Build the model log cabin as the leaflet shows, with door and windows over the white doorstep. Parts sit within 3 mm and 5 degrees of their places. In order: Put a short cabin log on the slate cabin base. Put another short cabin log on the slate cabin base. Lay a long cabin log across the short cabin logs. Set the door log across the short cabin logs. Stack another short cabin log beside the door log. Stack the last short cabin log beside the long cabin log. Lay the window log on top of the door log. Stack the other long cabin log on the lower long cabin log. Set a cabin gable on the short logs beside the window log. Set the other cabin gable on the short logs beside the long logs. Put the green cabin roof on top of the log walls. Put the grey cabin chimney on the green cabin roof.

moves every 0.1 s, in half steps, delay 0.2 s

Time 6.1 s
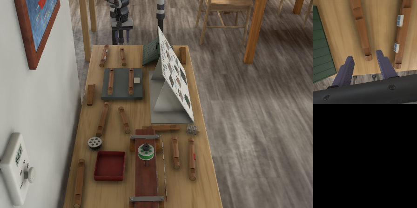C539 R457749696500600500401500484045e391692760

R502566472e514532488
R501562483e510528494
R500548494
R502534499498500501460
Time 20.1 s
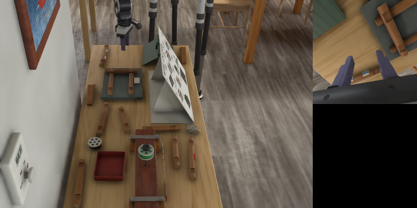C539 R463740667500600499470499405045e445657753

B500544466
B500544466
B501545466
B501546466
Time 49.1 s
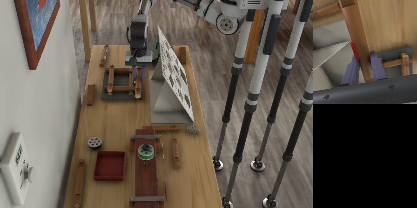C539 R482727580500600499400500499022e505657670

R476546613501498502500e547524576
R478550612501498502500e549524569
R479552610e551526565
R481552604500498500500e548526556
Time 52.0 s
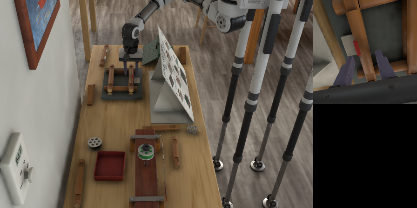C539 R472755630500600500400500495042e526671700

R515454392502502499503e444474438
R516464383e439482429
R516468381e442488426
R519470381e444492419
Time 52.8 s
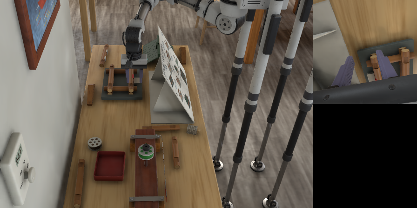C539 R479736580500600500400500496045e502662667

R519476381e471494399
R523480380e477496393
R529484380e484498392
R536488382498502501500e491500392
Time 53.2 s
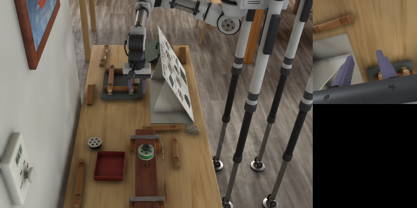C539 R484731554500600500400500496045e496661644

R544494386e498504393
R557506395e503508400
R569520406e508510408
R583538431e508516430
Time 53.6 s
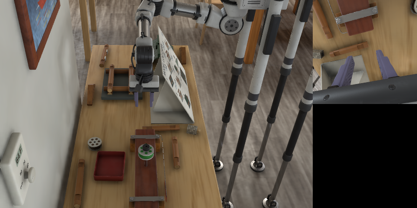C539 R494729529500600500400500497045e495661620

R592550457e507522449
R593558476e506524458
R583560483e506524464
R562552489499502498500e505520472
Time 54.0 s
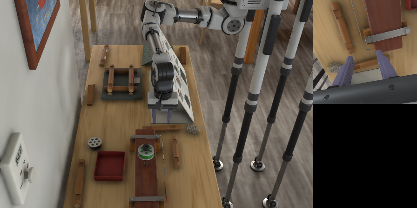C539 R513740518499600500400499497045e497666607

R540538494e503520482
R519520497
hold
hold
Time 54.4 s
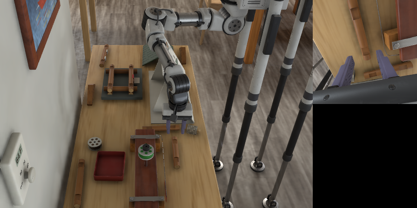C539 R523748517500600500400500498045e497669602

hold
Re503484497
Re509460489
R500500500e515442484
Re520438483
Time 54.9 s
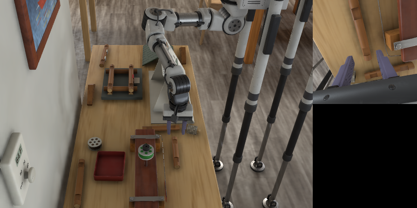C539 R523748517500600500400500498045e498665602

Re523440480
Re523446483
hold
hold
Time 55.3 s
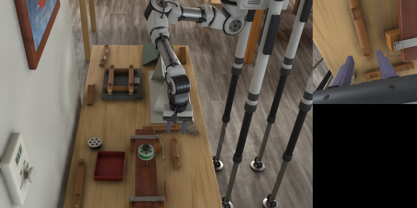C539 R523748517500600500400500498045e503652598

hold
R501514489
R502530477
R502548469502498499500e506536461
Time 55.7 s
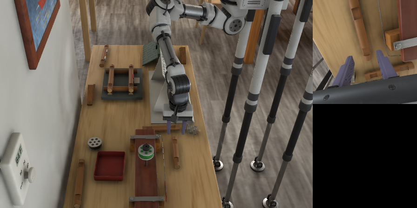C539 R523748516500600500400500498045e503653597

R501560467e507544457
R502564475e507542465
R501560486
R500546494498500501500
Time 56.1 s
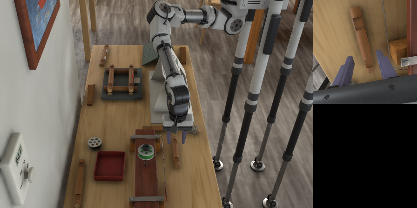C539 R523758511501600501400501497045e504659590

R500532500498500501460
R500518500498500501460
R500510500500500500460
hold
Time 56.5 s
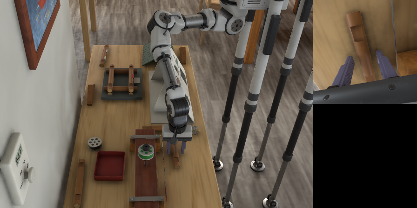C539 R523769509500600500400500497045e504667587

R500502500500500500463
hold
hold
hold
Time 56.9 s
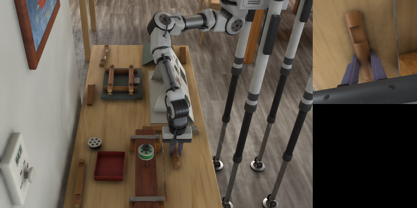C539 R523770509500600500400500497022e504667587

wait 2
R500476500
R500448500e501466510
R498418501e503446516
R494400505500504500500e502440524
R474396522500514500500e492448546
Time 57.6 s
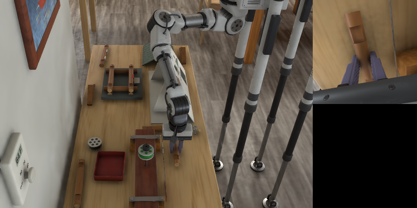C539 R523764509500600500400500497022e504664588

R454402542502524499500e478470572
R433416560502532499500e469492590
R420430572502538499500e470502597
R413442577500544500500e476502597
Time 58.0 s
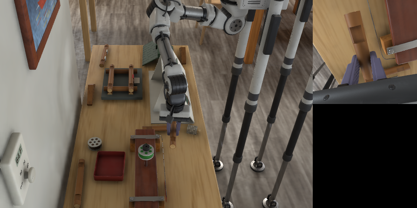C539 R516740515500600500400500510022e501653603

R412452581500546500500e487488593
R413464589503546500500e490500593
R415474594503548500500e493510593
R420492600500548500500e500504595
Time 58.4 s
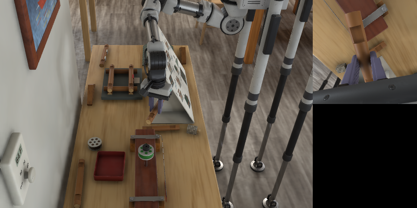C539 R497728532500600500409500541022e497652625

R429510604500548500500e507496591
R438526609500548500500e510502589
R448538611500546500500e515504588
R453544614500544500500e519508586
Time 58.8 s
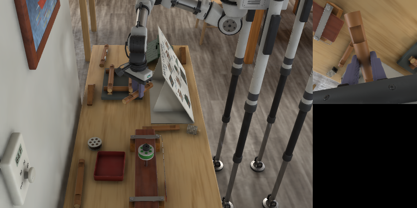C539 R482727551500600500427500568022e497653640

R456542614501544502500e524508583
R460540616503544500500e527506577
R463540616500544500500e530508575
R465540612500542500500e530510569
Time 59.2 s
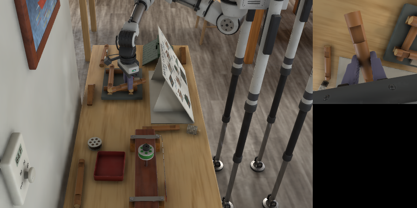C539 R470737579500600500458500591022e503654663

R468538601500540500500e527510556
R476534576500532500500
R486528549501524502500
R493516522501512502500
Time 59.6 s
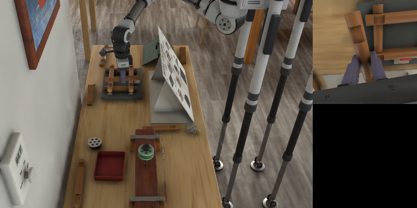C539 R462745602500600500488500599022e509657676

hold
hold
hold
R497520500499500498500
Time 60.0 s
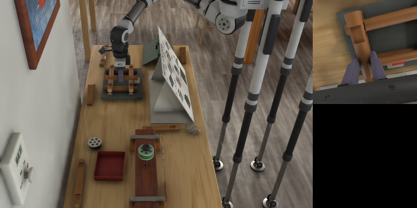C539 R461748606500600500495500600022e509658678

R494540500
R496540501
R498530501
R502524499e495508494
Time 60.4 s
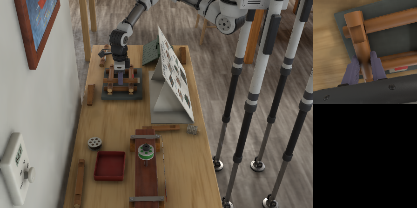C539 R460754606500600500495500600022e508661677

R500522497500500500520
R500512500
hold
hold
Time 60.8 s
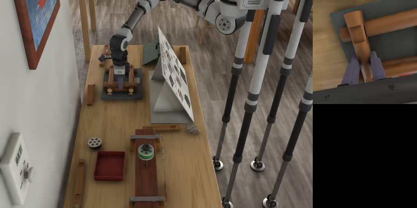C539 R460759606500600500495500600022e507664676

hold
hold
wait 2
R500478500
R500454497
